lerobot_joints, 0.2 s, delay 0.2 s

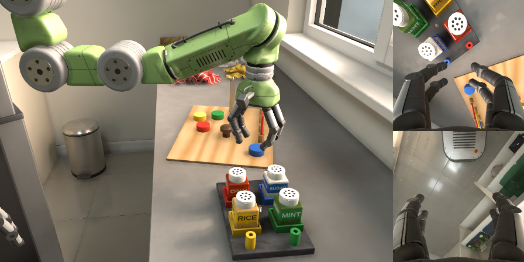R joints -23 -43 96 65 73 -163 6, 383 -68 137, 0 0 -100, 0 100 0, 126, tips 18 -74 147, 18 74 147, -18 74 147, -18 -74 147. L joints 44 1 78 33 59 -146 32, 423 523 134, 0 -1 -100, -96 -28 0, 44, tips 19 31 147, 18 -30 147, -18 -30 147, -18 30 147. Torso joints 737. Base. Camera 870 -15 508, -69 56 -46, 64 77 -2
{"right_j1.pos": -23.1, "right_j2.pos": -43.2, "right_j3.pos": 96.4, "right_j4.pos": 64.7, "right_j5.pos": 73.1, "right_j6.pos": -162.7, "right_j7.pos": 6.1, "right_grip.pos": 100, "right_thumb_x.pos": 18.4, "right_thumb_y.pos": -73.8, "right_thumb_z.pos": 146.7, "right_index_x.pos": 18.4, "right_index_y.pos": 73.6, "right_index_z.pos": 146.7, "right_middle_x.pos": -18.4, "right_middle_y.pos": 73.6, "right_middle_z.pos": 146.7, "right_ring_x.pos": -18.4, "right_ring_y.pos": -73.6, "right_ring_z.pos": 146.7, "left_j1.pos": 43.8, "left_j2.pos": 0.8, "left_j3.pos": 77.7, "left_j4.pos": 33.3, "left_j5.pos": 59.2, "left_j6.pos": -146.1, "left_j7.pos": 31.6, "left_grip.pos": 35, "left_thumb_x.pos": 18.8, "left_thumb_y.pos": 30.6, "left_thumb_z.pos": 147.0, "left_index_x.pos": 18.4, "left_index_y.pos": -29.7, "left_index_z.pos": 146.5, "left_middle_x.pos": -18.4, "left_middle_y.pos": -30.0, "left_middle_z.pos": 146.6, "left_ring_x.pos": -18.4, "left_ring_y.pos": 30.0, "left_ring_z.pos": 146.7, "t1.pos": 737.2, "forward.pos": 0.0, "left.pos": 0.0, "turn_left.pos": 0.0}

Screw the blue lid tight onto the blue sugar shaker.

{"right_j1.pos": -23.1, "right_j2.pos": -43.2, "right_j3.pos": 96.3, "right_j4.pos": 64.7, "right_j5.pos": 73.0, "right_j6.pos": -162.7, "right_j7.pos": 6.1, "right_grip.pos": 100, "right_thumb_x.pos": 18.4, "right_thumb_y.pos": -73.8, "right_thumb_z.pos": 146.7, "right_index_x.pos": 18.4, "right_index_y.pos": 73.6, "right_index_z.pos": 146.7, "right_middle_x.pos": -18.4, "right_middle_y.pos": 73.6, "right_middle_z.pos": 146.7, "right_ring_x.pos": -18.4, "right_ring_y.pos": -73.6, "right_ring_z.pos": 146.7, "left_j1.pos": 56.6, "left_j2.pos": 8.9, "left_j3.pos": 64.7, "left_j4.pos": 35.6, "left_j5.pos": 54.3, "left_j6.pos": -140.3, "left_j7.pos": 14.2, "left_grip.pos": 36, "left_thumb_x.pos": 18.9, "left_thumb_y.pos": 31.1, "left_thumb_z.pos": 147.0, "left_index_x.pos": 18.4, "left_index_y.pos": -30.6, "left_index_z.pos": 146.5, "left_middle_x.pos": -18.4, "left_middle_y.pos": -31.0, "left_middle_z.pos": 146.6, "left_ring_x.pos": -18.4, "left_ring_y.pos": 31.0, "left_ring_z.pos": 146.7, "t1.pos": 737.2, "forward.pos": 0.1, "left.pos": -0.1, "turn_left.pos": 0.0}
